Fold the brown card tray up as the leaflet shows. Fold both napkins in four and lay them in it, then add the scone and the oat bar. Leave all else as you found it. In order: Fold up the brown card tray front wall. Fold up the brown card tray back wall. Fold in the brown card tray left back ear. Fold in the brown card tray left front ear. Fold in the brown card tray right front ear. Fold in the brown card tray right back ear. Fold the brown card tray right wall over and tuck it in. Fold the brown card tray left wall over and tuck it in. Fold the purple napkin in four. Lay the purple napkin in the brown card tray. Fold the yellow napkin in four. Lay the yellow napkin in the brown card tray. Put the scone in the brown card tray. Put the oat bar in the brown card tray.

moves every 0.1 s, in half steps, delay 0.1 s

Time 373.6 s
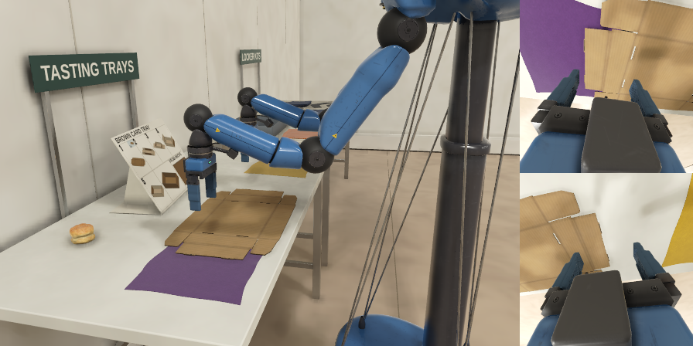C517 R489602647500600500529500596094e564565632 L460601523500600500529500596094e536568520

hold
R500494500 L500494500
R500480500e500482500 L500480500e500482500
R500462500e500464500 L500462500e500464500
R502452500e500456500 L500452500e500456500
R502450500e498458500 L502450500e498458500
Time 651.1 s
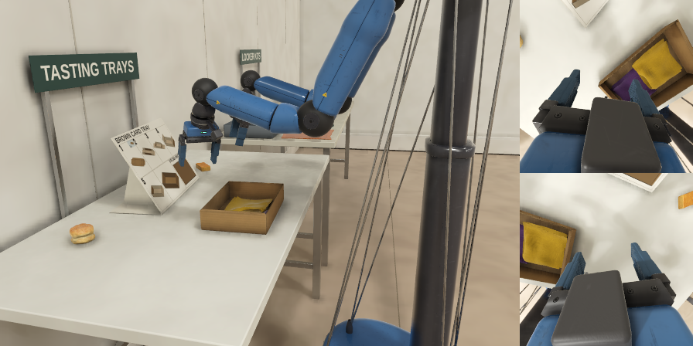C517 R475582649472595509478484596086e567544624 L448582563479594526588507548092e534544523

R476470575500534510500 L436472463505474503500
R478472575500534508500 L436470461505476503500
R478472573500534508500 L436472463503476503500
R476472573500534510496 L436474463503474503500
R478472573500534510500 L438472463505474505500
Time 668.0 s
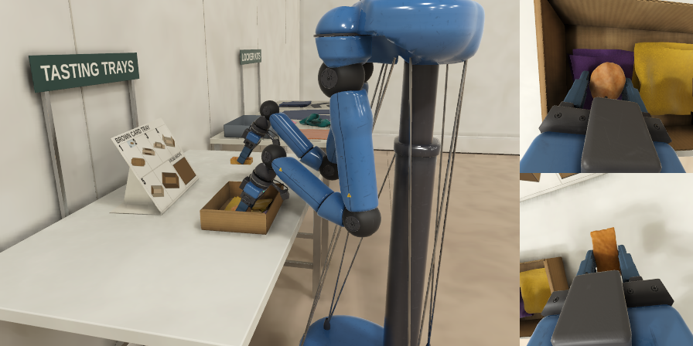C517 R481607659451587512523500597043e566607628 L482628565454587518536500593076e564607505

hold
L500496500
L498480498
L498462498500498500500
L498448498
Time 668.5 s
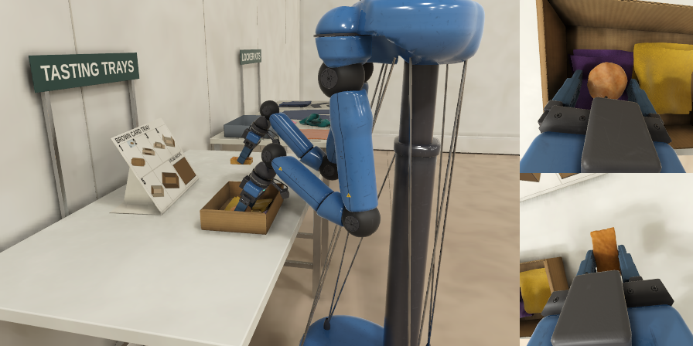C517 R481607659451587512523500597043e566607628 L482625565454587518536500593084e563608506

L498446498500498500500
L498466498
L500490500
hold
hold
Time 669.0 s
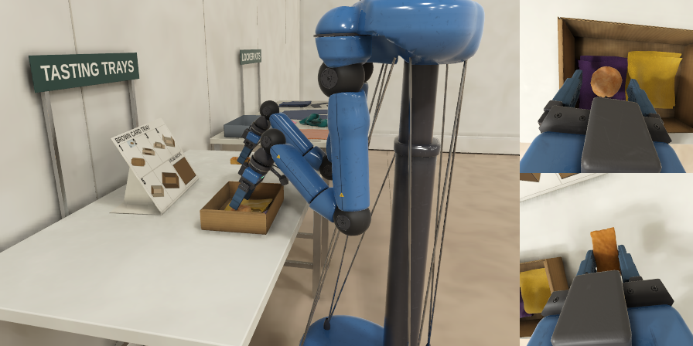C517 R481607659451587512523500597043e566607628 L482617565453587517535500594084e559609509

R503500477 L489474486
R505500452 L474450469500498500500
R508500435 L465448455500496500500
R509498424 L459458448
R512498415 L454466443500498500500
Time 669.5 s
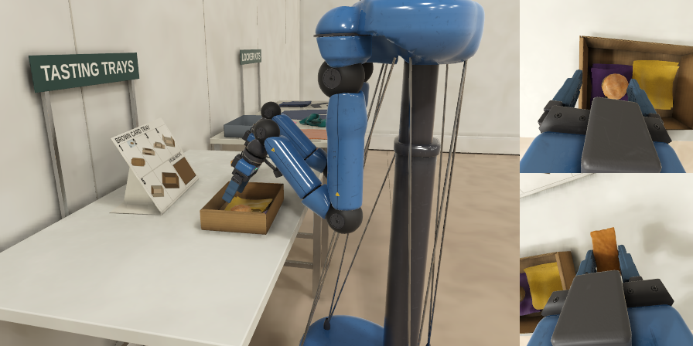C517 R482607646451586512523500597043e570608623 L475607556453587517533500594084e553609516

R510500409 L453470439500498500504
R511500405 L453474437498498500500
R512500401 L453476437498496500506
R512504399 L454482441500496502500
R512506407 L468490460
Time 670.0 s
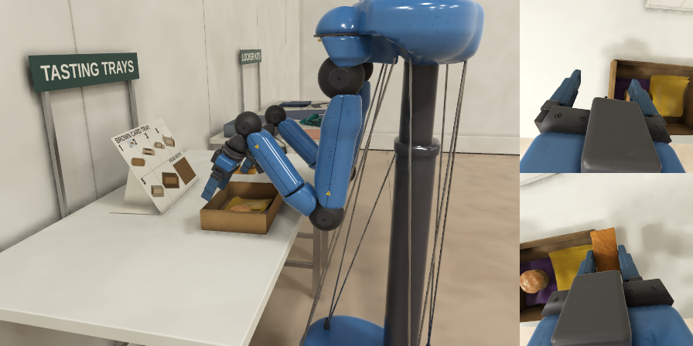C517 R486608619451586512523499597043e575609619 L462600539452586516531500595090e542609519

R508504443 L488496484
hold
R500500500
hold
hold
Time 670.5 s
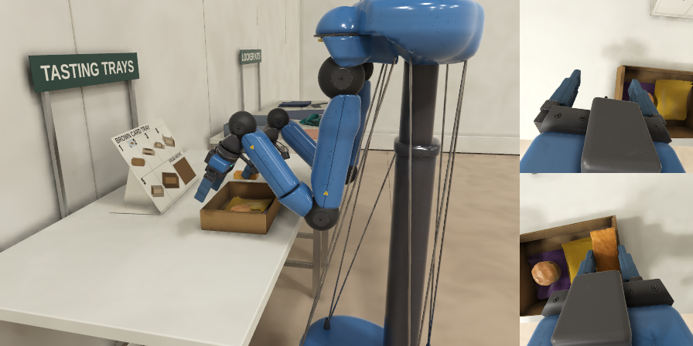C517 R487608612451587512523500597043e575609618 L460599537452586516531500595090e540609519

hold
hold
hold
R506508462
R510522428
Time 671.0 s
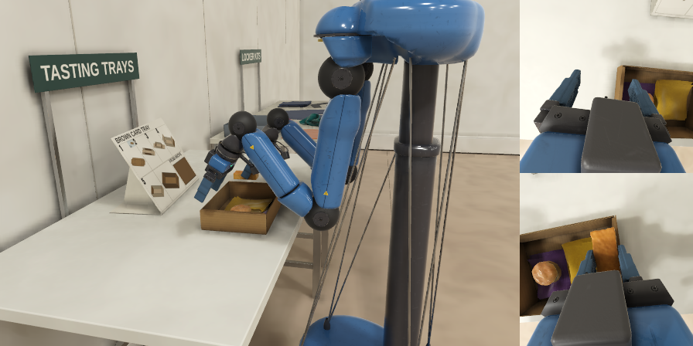C517 R487609609451587512523500597043e575609618 L460599537452586516531500595090e540609519

R511538430
R509550449
R507556470
R505554485
R503544493
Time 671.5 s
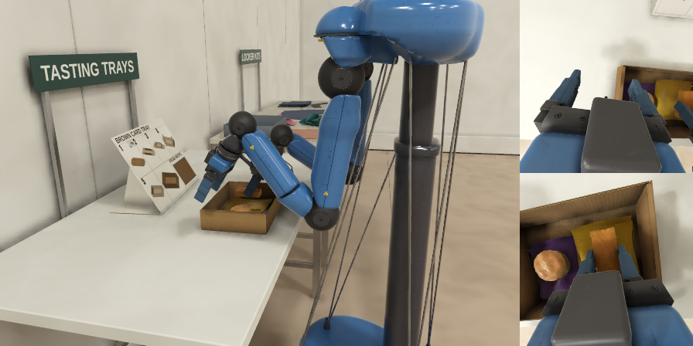C517 R489622596451586512523499597043e581609619 L460599537452586516531500595090e540609519

R502532498
R500524500
R500518500
R500510500
hold
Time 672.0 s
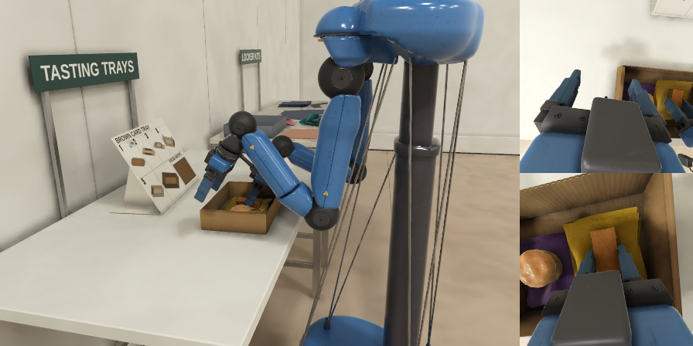C517 R489629596451587512523500597043e584609621 L460599537452586516531500595090e540609519

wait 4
R500498498
hold
R500498500
hold
hold
hold
R500500500500500500523
hold
hold
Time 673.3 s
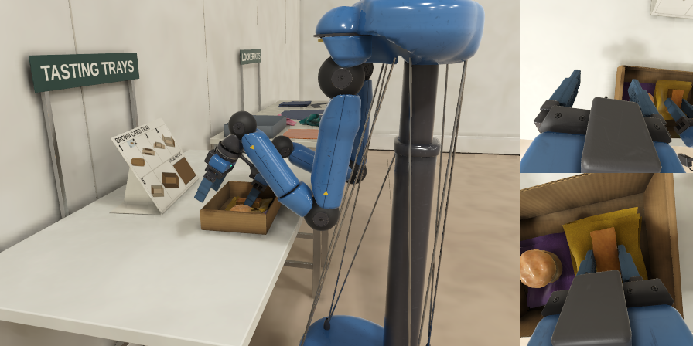C517 R489629596451587512523500597043e584609621 L460599537452586516531500595090e540609519

hold
hold
hold
R502486500
R500464500
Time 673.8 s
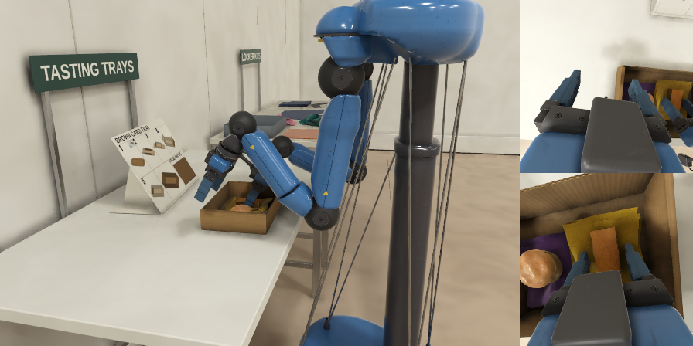C517 R489628596451587512523500597066e583609620 L460599537452586516531500595090e540609519

R498444502
R499434506
R499432523
R499438549
R498450572500500500503
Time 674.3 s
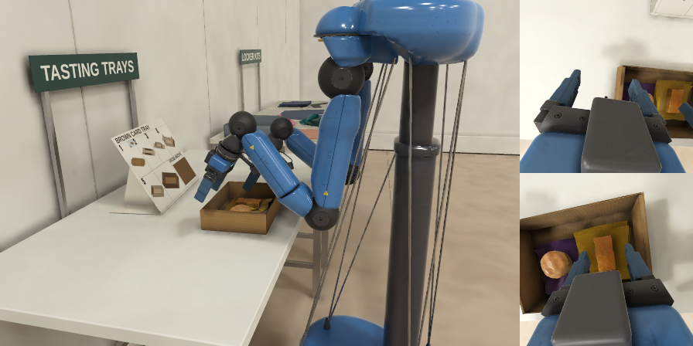C517 R489611601451587511523500597066e576609617 L460599537452586516531500595090e540609519

R500462588
R499470597500500500507
R500476598
R500482600502502500506
R498486601
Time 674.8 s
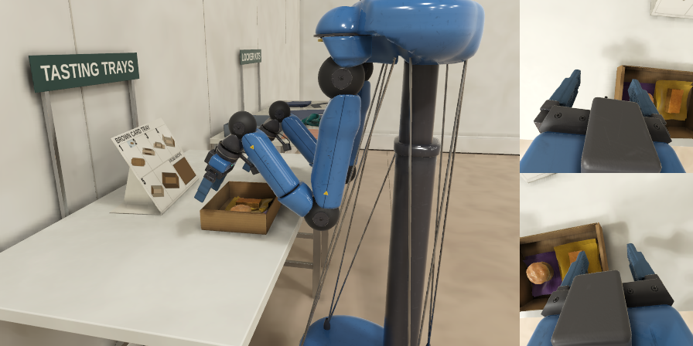C517 R488603628451587511522500597079e573609620 L460599537452586516531500595090e540609519

R499488597500500500505
R498490593
R500490588502502500505
R500490582502502500500
R500490572502500500505
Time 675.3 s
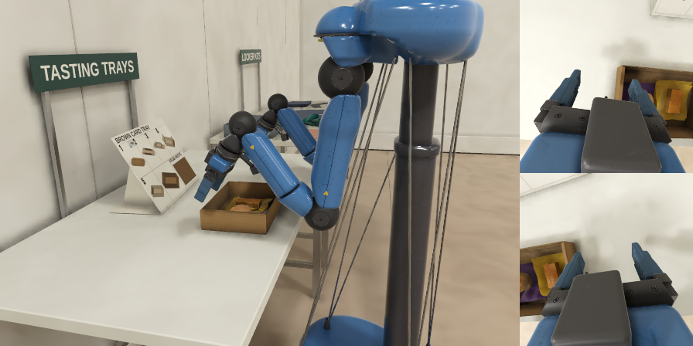C517 R488600651451587511523500597089e568608625 L460599537452586516531500595090e540609519

R499492560
R501494541
R500496518500502500500
hold
R500500500
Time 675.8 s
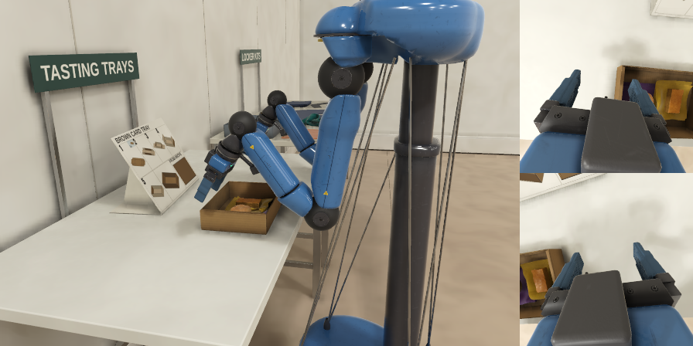C517 R488598662451587511523500597094e564607630 L460599537452586516531500595090e540609519

hold
hold
R500498500 L500498500
R500492500e500492500 L500490500e500492500
R500478500e500478500 L500478500e502478500
R500464500e500464500 L500464500e502464500
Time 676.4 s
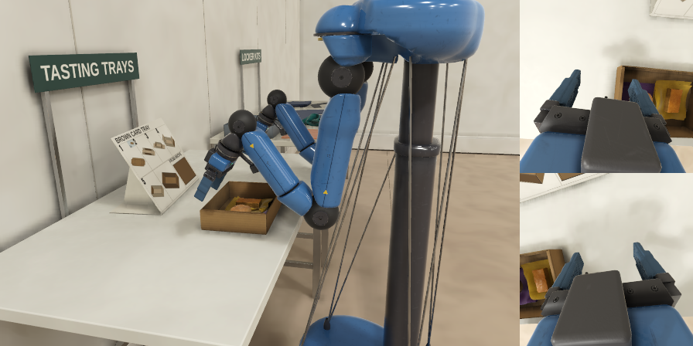C517 R488596662451587511523500597094e564604630 L460597537452586516531500595090e540606519

R502452500e497458503 L502454500e496458501
R502446500e493456504 L502448500e494458501
R500450500e495456503 L500450500e496458501
R500456500e500456500 L500454500e500456500
R500458500e502458500 L500458500e502458500
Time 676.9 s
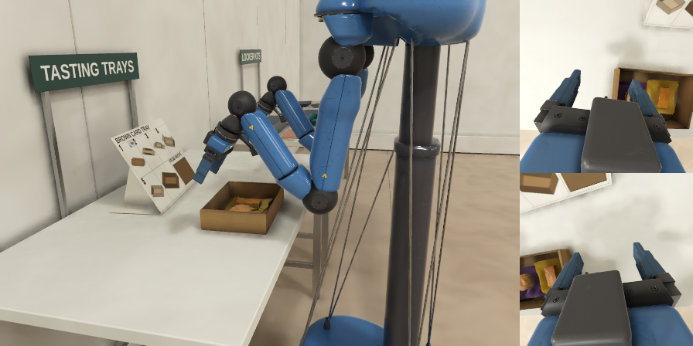C517 R488583662451587511523500597094e563592631 L460583537452586516531500595090e539594519

R500456500e500458500 L500456500e502458500
R500456500e500458500 L500456500e500458500
R500458500e502458500 L500458500e502458500
R502468500e509460496 L500468500e510460498
R502482500e509474496 L502482500e512474497
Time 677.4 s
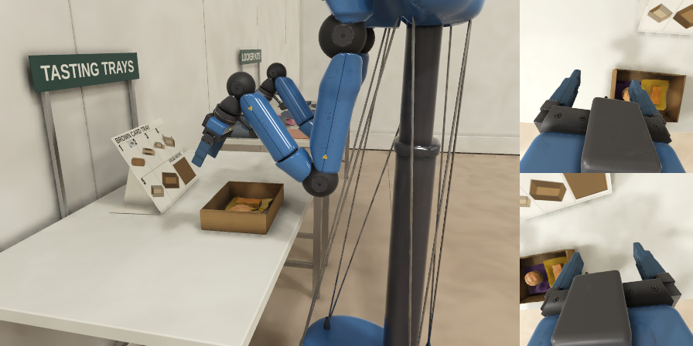C517 R488572662451587511523500597094e564580630 L460572537452586516531500595090e540582519

R500494500
L500498498
hold
L498498500
hold
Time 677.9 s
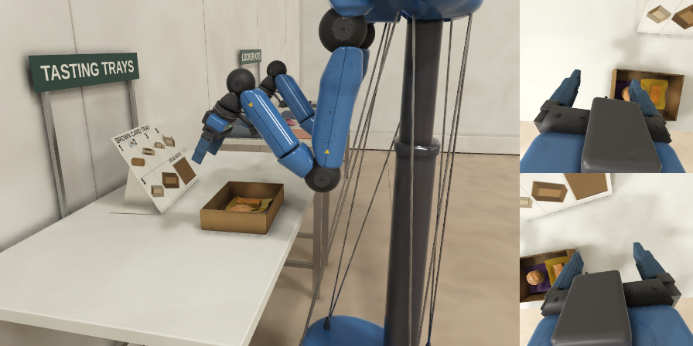C517 R488571662451587511523500597094e564579630 L460572537452586516531500595090e540581519

hold
hold
hold
hold
hold
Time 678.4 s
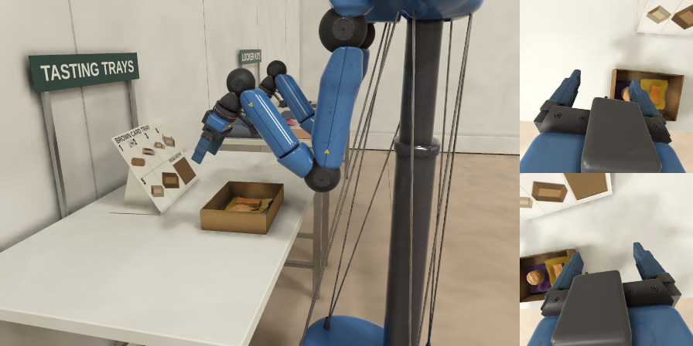C517 R488571662451587511523500597094e564579630 L460572537452586516531500595090e540581519

hold
hold
hold
hold
hold
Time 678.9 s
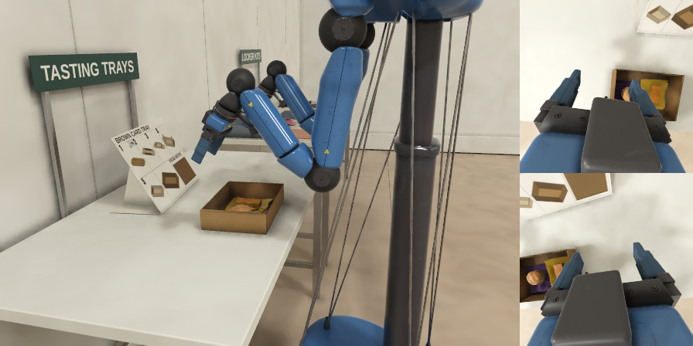C517 R488571662451587511523500597094e564579630 L460572537452586516531500595090e540581519

done
